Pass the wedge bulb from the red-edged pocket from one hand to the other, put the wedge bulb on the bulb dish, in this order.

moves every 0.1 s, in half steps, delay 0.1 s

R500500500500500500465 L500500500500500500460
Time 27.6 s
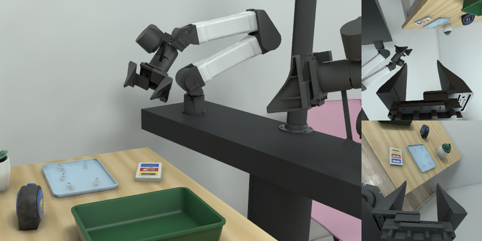C515 R472560547458557429411460520075 L546553476414523546452492413075

R499500498502494506500 L494502502499498498460
R500502496507486512500 L483504505498496496460
R500502489515468526500 L460510514497494493473
R498500484524448542500 L438516522497490488500
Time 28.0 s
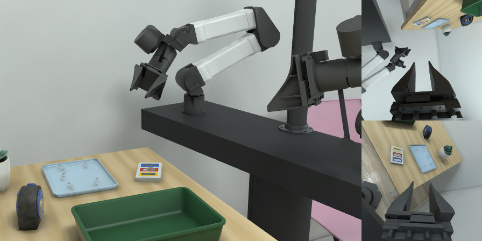C515 R472560547460558429411456515040 L544554477414524544453492412033

R498500479528436556500 L425522527498486486500
R497500477525430561500 L422526526496482484500
R501504476525428561500 L423526528496484484500
R501502476524428562500 L424526530496484486500
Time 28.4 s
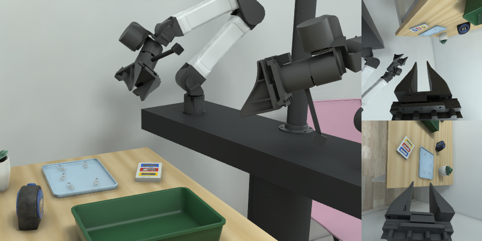C515 R472561543469559425434430473040 L531558482413533536460494408024

R503504475521428561500 L422530530498486484500
R504502474517428562500 L417528530498484484500
R504502472515426563500 L415528531498484484500
R504502474514426564500 L420530531500484485500
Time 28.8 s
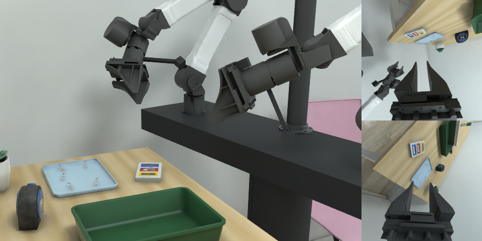C515 R472562538482560422489420441040 L515563487413543526470496405024

R503504477511428563500 L424536530499484483500
R506504478509428563500 L424542532499484483500
R505504476506426562500 L426546531499484483500
R505502476505426563500 L430550529499484483500
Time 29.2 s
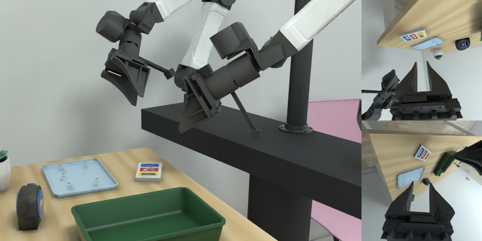C515 R473563532496562421559438448040 L497570494416553515482498402024

R506504478500428563500 L435554527499484483500
R506504478498426564500 L440562527501484482500
R504504479497430560500 L455564523502484484500
R505502481496436554500 L471562519500486485500
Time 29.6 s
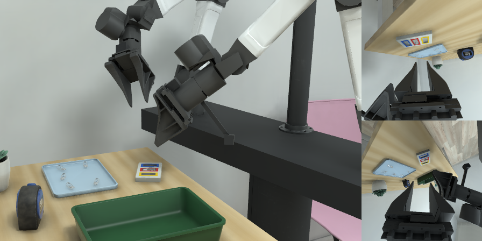C515 R474564528508563423596473488040 L485581500421561506492500400024

R505502487495450541500 L487550510499488487500
R501502493496466528500 L493534505501492491500
R500502496497482514500 L498520501
hold
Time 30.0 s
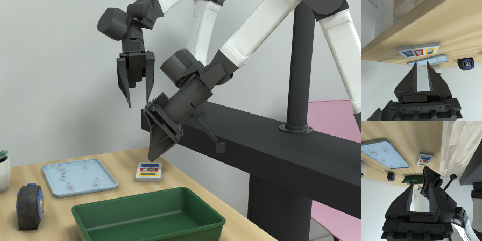C515 R474564526515564425598499519040 L482589501426567501500501400024

hold
R502500499500498500500 L499504503
L500512506
L503520507503498501500
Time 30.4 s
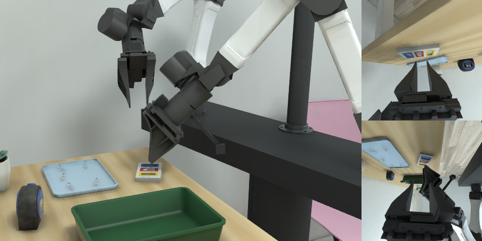C515 R475564526516564425598500520040 L482590502426567501499501400024

L505526507
L503528503503500501500
L503524501503500501500
L503518503503500501500
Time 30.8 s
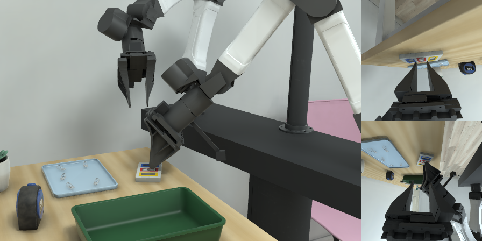C515 R474564526516564425598500520040 L482594502425566502500503400024

L503512501
hold
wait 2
L506512500499500498483
hold
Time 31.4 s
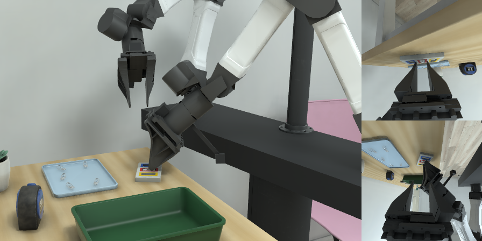C515 R475564526516564425598500520040 L482594503424565502500504400024

hold
L507512497500500496500
R500500496500496500500 L508510499
R500502489498494501500 L509504501
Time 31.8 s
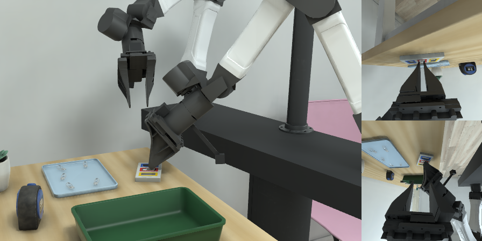C515 R475564526516564425598500521040 L482594503423564502500504400009

R497504482498488501500 L508490499498504496500
R495506472496482500500 L508470503498512496500
R495508463494476500500 L502450506500526500500
R498508458494474500500 L498438505500544506500
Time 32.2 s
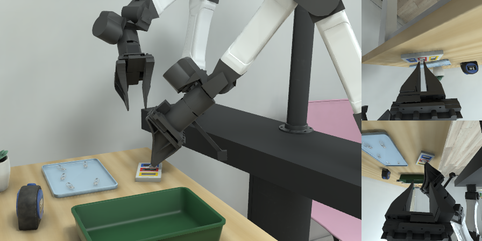C515 R474565523521563426596501528040 L483593503425566504497503400009

R501508456496474500500 L497436499501556508500
R505510455496474500500 L499440492501560508500
R510512457496474500500 L502446488500562506500
R514512460496474500500 L500446489500562506500
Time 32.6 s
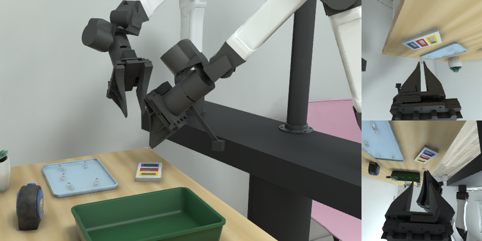C515 R474568513535561429589503546040 L483580502430563534458502409009

R516510465495476498500 L500446489503556507500
R517510473495478498500 L500452489503552507500
R516508480497484499500 L502462490502540506500
R512504488499488498500 L500474494502528504500
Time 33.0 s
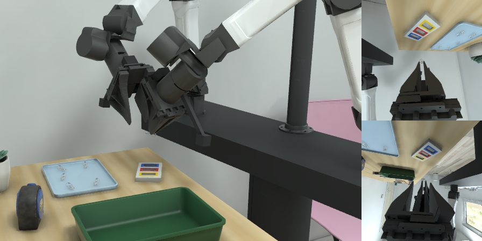C515 R477570507546558433581504559040 L483572500446560559427501432009

R508500492499492498500 L500488496501516502500
hold
L501502497
hold
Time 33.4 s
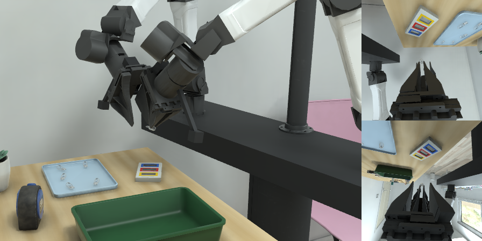C515 R478570506549558435578504562040 L483569500450558564421500439009

hold
R511502489500498500488
R519504479
R522506476
R521508478
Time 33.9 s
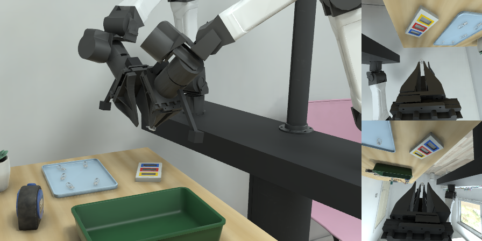C515 R480570503549558435578505563028 L483569500450558564421500439009

R515508485
R511506491
hold
hold
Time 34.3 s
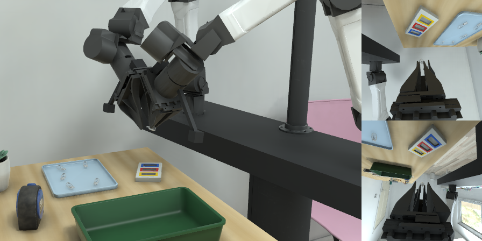C515 R482570500549558435578504562028 L483569500450558564421500439009

hold
R503506501502500499480
hold
hold
R500504500500500500500
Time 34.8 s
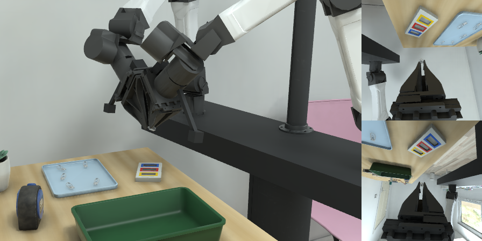C515 R483570500549558435578504563009 L483569499450559564421500439009

hold
R502504499500498500497
hold
hold
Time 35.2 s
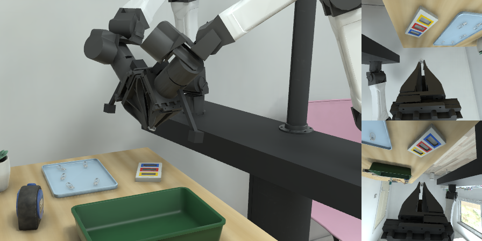C515 R483571500550557435578504563008 L483569499450559564421500439009

L498500501502502499521
hold
hold
L500502500500500500500
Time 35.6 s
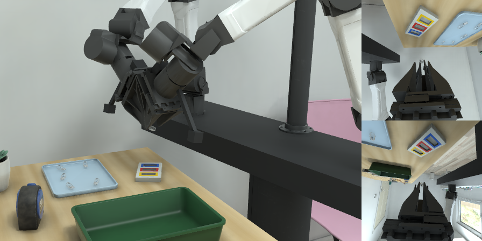C515 R483571500550557435578504563008 L483569499451558565421501439030

L501500497
L504498490
R497504499 L515492483
R487504499502504499500 L529480466
R468504496503510501500 L541470448
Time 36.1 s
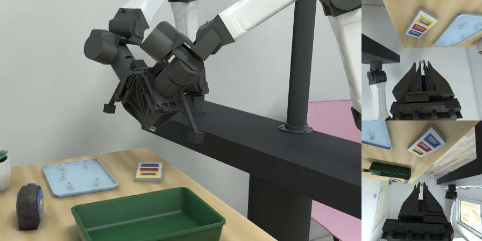C515 R482571500550557435578504563008 L484569498451559565421501439030

R434508493503522503500 L550462434
R405514490506530504500 L557460429
R391520489506534504500 L555466434500502500500
R391528489506536504500 L549474445
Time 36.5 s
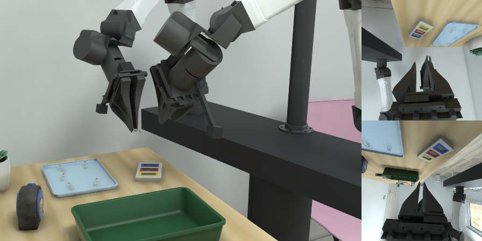C515 R471573499541560431585503553008 L493562486451559564421500439030

R398546490508536503500 L537482463
R407562491509536501500 L524486479
R432568494507532501500 L513492490501500502500
R459562495507528501500
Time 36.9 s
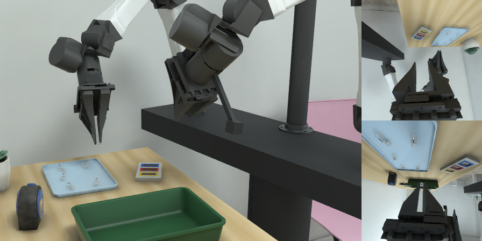C515 R452581497522564426595503531008 L500558477451559564420500439030

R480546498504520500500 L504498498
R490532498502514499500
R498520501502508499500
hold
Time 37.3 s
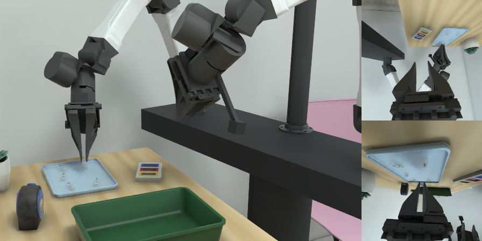C515 R446590496511566425599503517008 L501558477451559564420500439030

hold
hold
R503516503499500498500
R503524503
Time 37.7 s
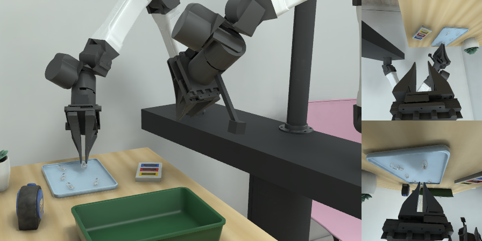C515 R446590496509566425599503515008 L501558477451559564420500439030

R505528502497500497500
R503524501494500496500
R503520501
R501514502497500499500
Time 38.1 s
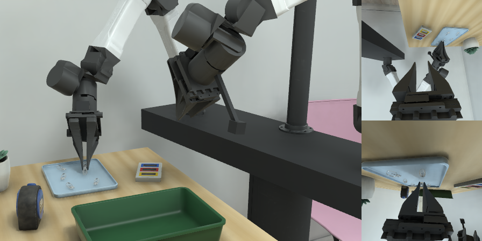C515 R446594497510565424599503515008 L501558477451559564420500439030

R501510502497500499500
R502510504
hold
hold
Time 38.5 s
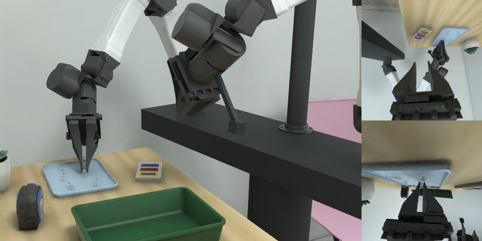C515 R446595496510562422599503516008 L501558477451559564420500439030

R500500500500500500500
hold
hold
hold
R500502500500500500518
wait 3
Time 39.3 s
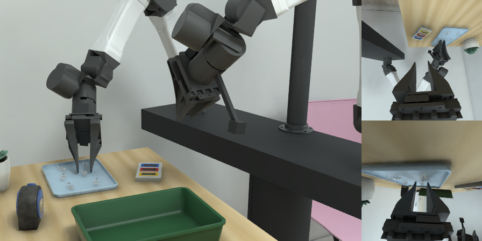C515 R446595496511562422599503516026 L501558477451559564420500439030

R499498503
R500492506502502499500
R503476512503502497500
R498446522
R493424531
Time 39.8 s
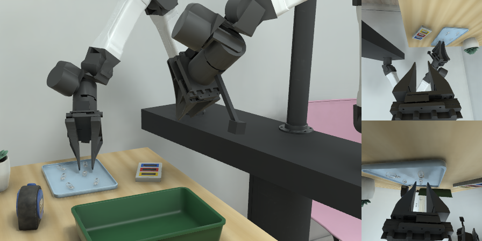C515 R446593498511563423599501515026 L501558477451559564420500439030

R489414537
R491420541
R494430542
R495444535
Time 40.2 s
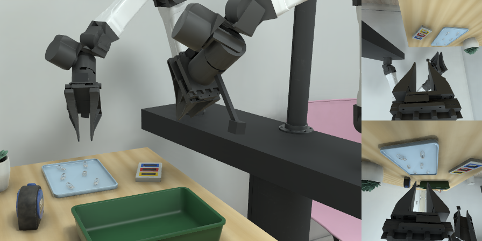C515 R445578506510563423599501515026 L501558477451559564420500439030

R496458526
R498472516
hold
R498490501
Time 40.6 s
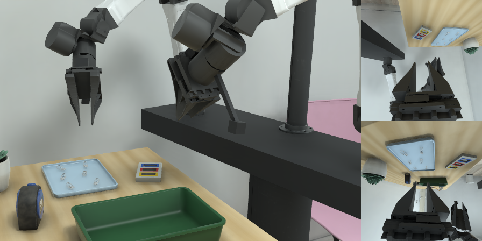C515 R444571511511563423599501515026 L501558477451559564420500439030

hold
hold
hold
hold
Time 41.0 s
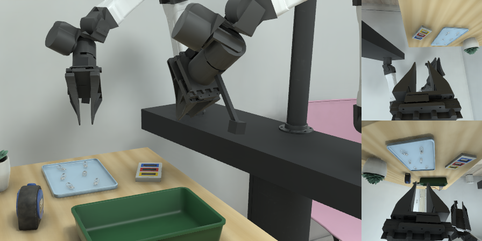C515 R444571511511563423599501515026 L501558477451559564420500439030

hold
hold
hold
hold
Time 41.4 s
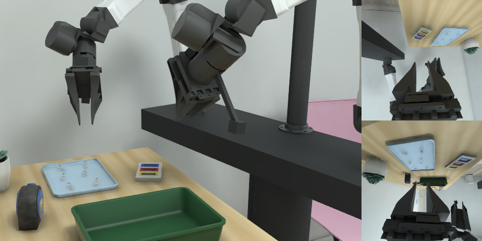C515 R444571511511563423599501515026 L501558477451559564420500439030

done
